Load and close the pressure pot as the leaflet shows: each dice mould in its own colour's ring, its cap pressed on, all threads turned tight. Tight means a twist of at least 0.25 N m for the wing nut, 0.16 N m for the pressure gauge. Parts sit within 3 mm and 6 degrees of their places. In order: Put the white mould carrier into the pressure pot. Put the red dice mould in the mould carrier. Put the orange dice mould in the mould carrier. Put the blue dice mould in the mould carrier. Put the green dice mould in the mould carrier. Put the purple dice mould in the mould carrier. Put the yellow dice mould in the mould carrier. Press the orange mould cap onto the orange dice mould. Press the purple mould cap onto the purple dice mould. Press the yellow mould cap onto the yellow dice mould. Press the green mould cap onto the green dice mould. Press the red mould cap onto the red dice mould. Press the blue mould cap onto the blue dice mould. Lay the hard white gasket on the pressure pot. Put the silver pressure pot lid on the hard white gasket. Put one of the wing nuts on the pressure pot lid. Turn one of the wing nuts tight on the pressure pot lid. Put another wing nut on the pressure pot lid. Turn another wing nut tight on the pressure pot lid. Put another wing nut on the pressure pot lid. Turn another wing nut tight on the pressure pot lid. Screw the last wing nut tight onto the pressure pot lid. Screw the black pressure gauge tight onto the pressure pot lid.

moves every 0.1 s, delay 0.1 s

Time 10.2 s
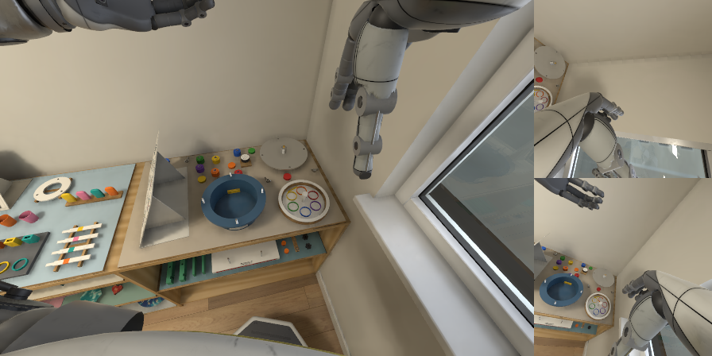C549 R528531298500600500514500599104t509490633i525612635m507613635r489613631e610475281 L475498341590461482463452420103t509510633i525388635m506387635r489387631e376486258

hold
L501498497
L502498495
L502498495
hold
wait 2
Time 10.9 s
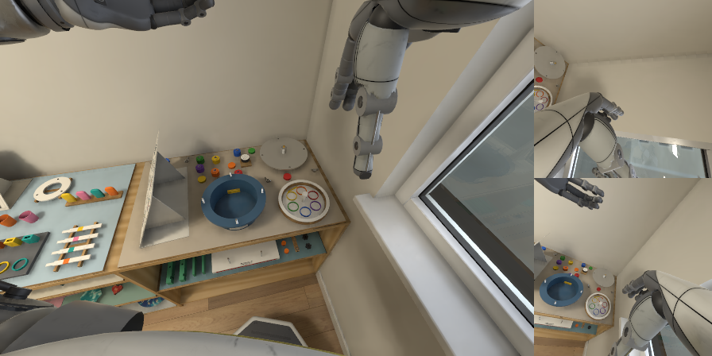C549 R528531298500600500514500599104t509490633i525612635m507613635r489613631e610475281 L475498340590461482463452420103t509510633i525388635m506387635r489387631e376486257

L501499499500500499500
L501498501497500497500
L499496506490499493500
L497494513483498488500
L494493521477497482500
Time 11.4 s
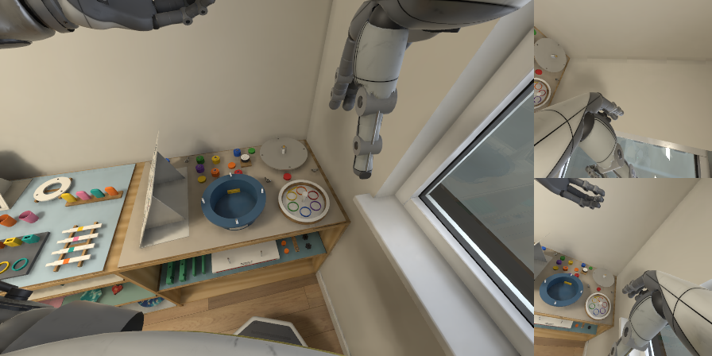C549 R528531298500600500514500599104t509490633i525612635m507613635r489613631e610475281 L474496344586450489459445427103t509510633i525388635m506387635r489387631e376487260

L489493528472497477500
L483495535467496472500
L477498542464495468500e496513520
L470503546462495465500e496515520
L462509548462495462500e495516518
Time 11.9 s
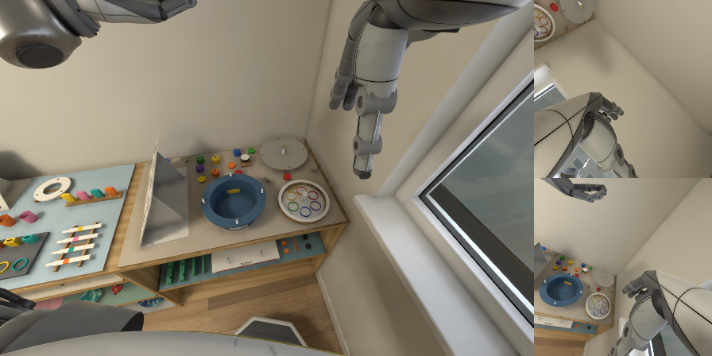C549 R528531298500600500514500599104t509490633i525612635m507613635r489613631e610475281 L461494367547420538429441461103t509510633i525388635m506387635r489387631e374493269

L457514547464494461500e495516517
L454519544467493461500e495516515
L453523539472493463500e496515512
L456525532476493466500e496514509
L461523525481494471500e497512508
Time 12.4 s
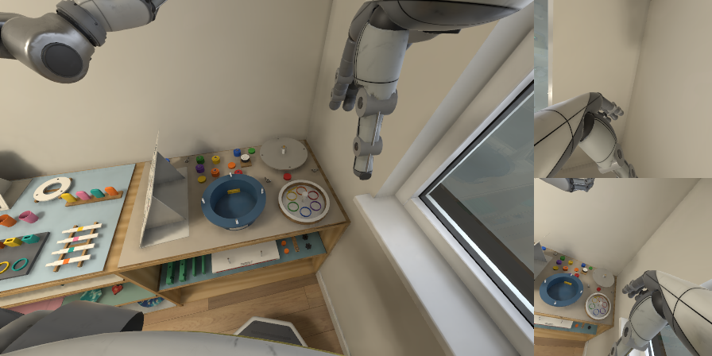C549 R528531298500600500514500599104t509490633i525612635m507613635r489613631e610475281 L436504391492440580405480476103t509510633i525388635m506387635r489387631e371500275

L468519518486495477500e498508505
L477514510490496484500e499506504
L488508504495497491500e500503503
L497502500
hold
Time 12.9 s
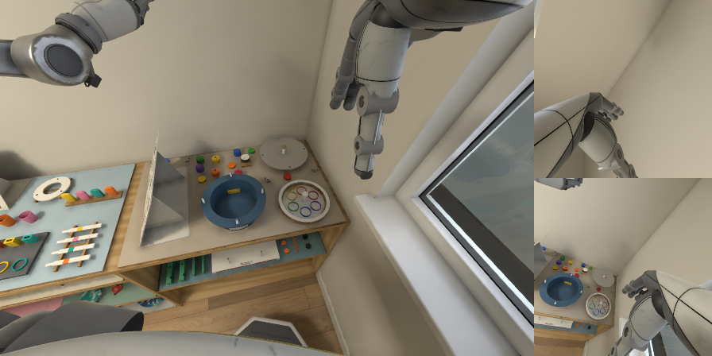C549 R528531298500600500514500599104t509490633i525612635m507613635r489613631e611475281 L422513400470463588405506470103t509510633i525388635m506387635r489387631e369505277

L502498498500500500500
hold
hold
L497497497500499500500
L488495495500496498500
L477494492499494494500
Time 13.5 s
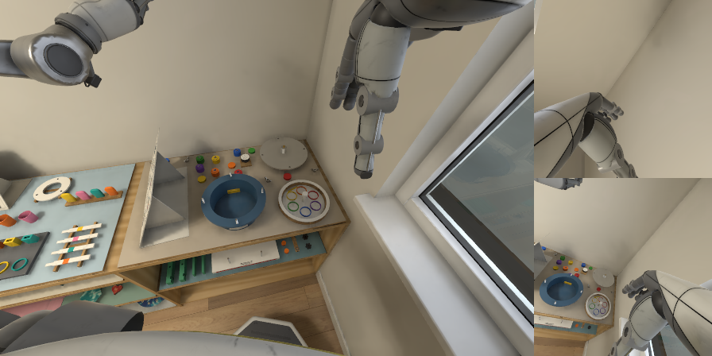C549 R528531298500600500514500599104t509490633i525612635m507613635r489613631e610475281 L421513399469464588405506469103t509510633i525388635m506387635r489387631e369505276

L466494489498491491500
L456497485498488489500e485514480
L449504482496486486500e483520478
L446513481493486482500
R501500499 L448527480490487479500e481538477
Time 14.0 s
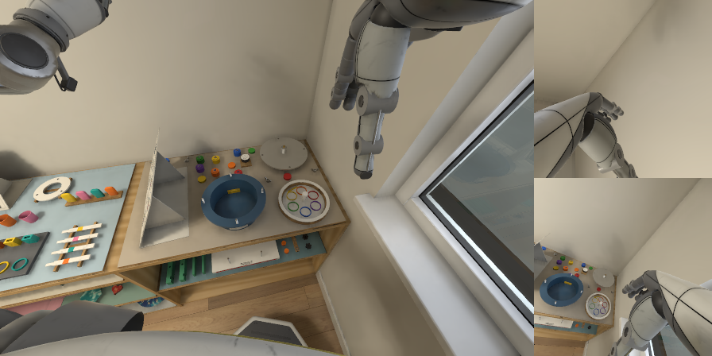C549 R528531298500600500514500599104t509490633i525612635m507613635r489613631e610475281 L400513394448476582415521452103t509510633i525388635m506387635r489387631e361514266

L457543481487488477500e482547481
L469558484484491475500e485556487
L482569489483494473500e490564495
L492574494482495471500e496569505
L498577498482494470500e504572513
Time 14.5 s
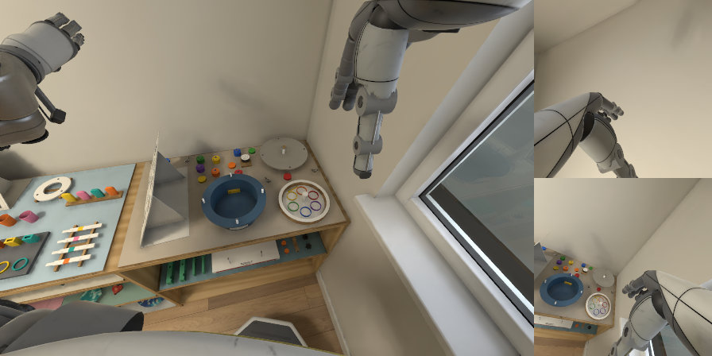C549 R528531298500600500514500599104t509490633i525612635m507613635r489613631e611475281 L377546385434530569443539428103t509510633i525388635m506387635r489387631e352551258

L504578502481492470500e511573519
L513579504480492470500e519570526
L527578505478494471500e525564530
L542571504477498473500e530557533
L555561502478503476500e533549534
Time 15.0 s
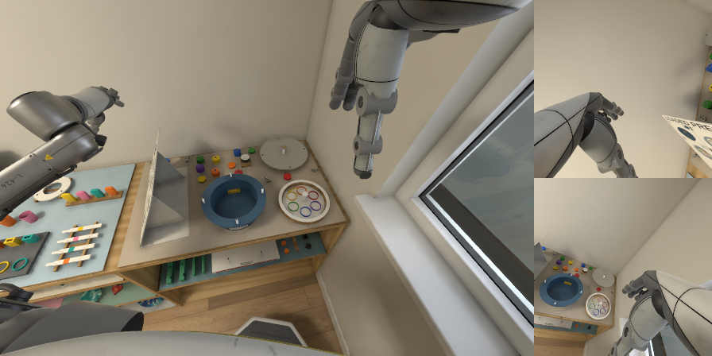C549 R528531298500600500514500599104t509490633i525612635m507613635r489613631e611475281 L383588386456579542472533410103t509510633i525388635m506387635r489387631e359581267

L564551499479506479500e534541533
L566539497481508483500e534532532
L562528495484509487500e532525529
L554519494487509489500e528519524
L542511494490508492500e522513518
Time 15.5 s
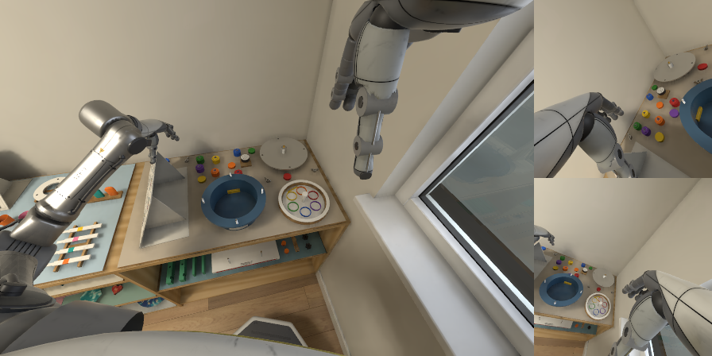C549 R528531298500600500514500599104t509490633i525612635m507613635r489613631e610475281 L417615385491599510469507405103t509510633i525388635m506387635r489387631e377602284

L528506495494506495500e515508512
L514502496
L504499497499501499500
hold
L500499499
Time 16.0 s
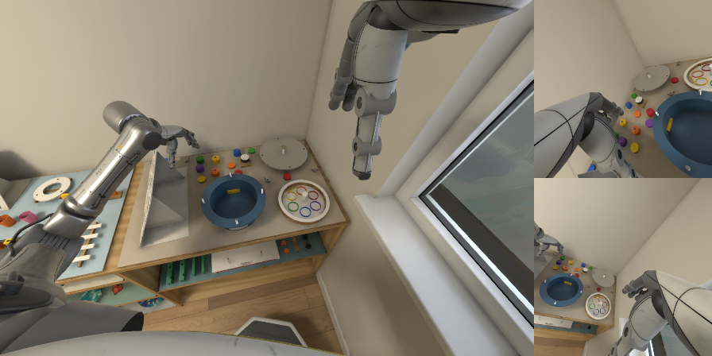C549 R527531298500600500514500599104t509490633i525612635m507613635r489613631e610475281 L430619382500600500460500408103t509510633i525388635m506387635r489387631e383606289

hold
hold
hold
L501498500
hold
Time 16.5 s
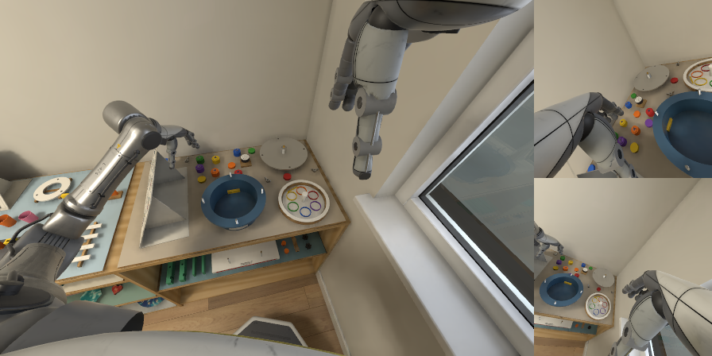C549 R528531298500600500514500599104t509490633i525612635m507613635r489613631e610475281 L430620383500600500460500408103t509510633i525388635m506387635r489387631e383606289

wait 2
R500500498
R495503495496499503500
R484508490490499508500e499506509
R471512485484499514500e497508513
R459512479477499521500e496513518
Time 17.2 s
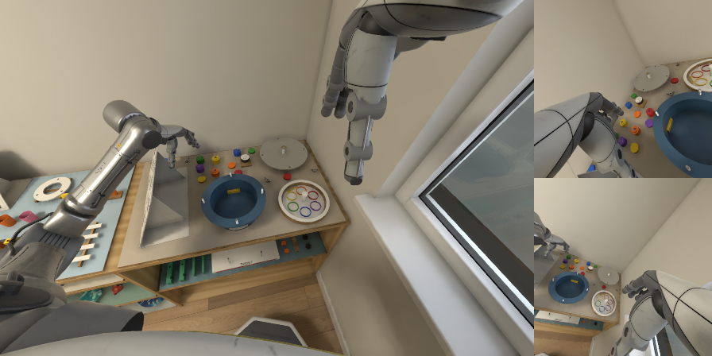C549 R524533296495600493513508599104t509490633i525612635m507613635r489613631e609476283 L430619383500600500460500408103t509510633i525388635m506387635r489387631e383606290

R448508475470501527500e496518522
R441498475465505531500e495521525
R437485480462510533500e495525528
R438473490460515534500e495528528
R441465504459520534500e496530527 L501499498
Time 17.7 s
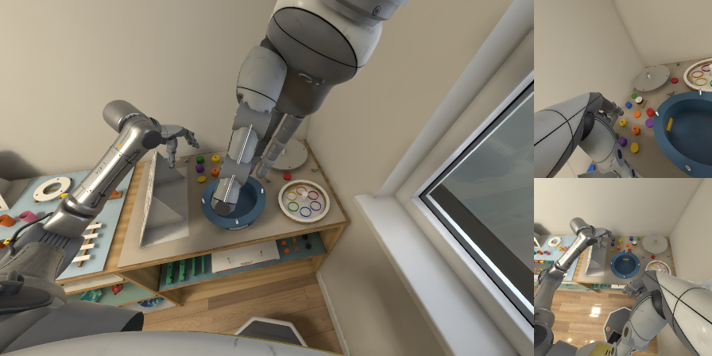C549 R489531281444560443500569573104t509490633i525612635m506613635r489613631e604486297 L430619383500600500460500408103t509510633i525388635m506387635r489387631e384606289

R449462520461523531500e496530525
R459466532465523527500e497529522
R470472538470521522500e497526518
R480480536476518516500e498522514
R489488528483514511500e499516510
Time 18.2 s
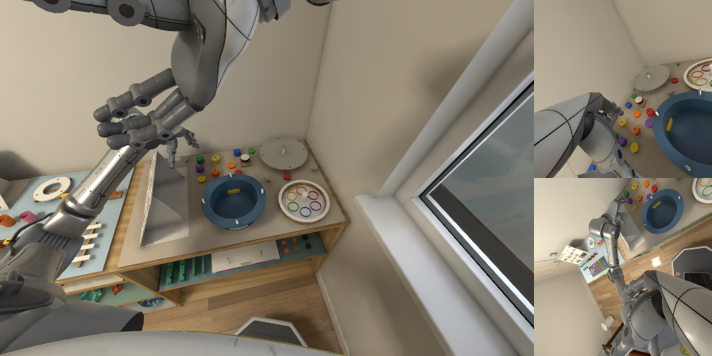C549 R465512294412493453479594525104t509490633i525612635m506613635r489613631e601496306 L431620383500600500460500408103t509510633i525388635m506387635r489387631e384606289

R495495514491508506500
R500498503
hold
hold
R501499499
